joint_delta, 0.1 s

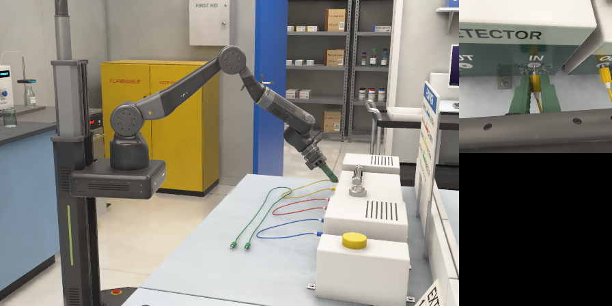R joints -9 67 55 128 -27 56, 821 82 58, 66 -25 -71, -16 -97 19, 12. Torso joints 481. Base. Camera 637 -1873 598, -10 97 -22, 99 11 1

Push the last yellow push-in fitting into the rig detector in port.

R504510479517497478488 B500500500
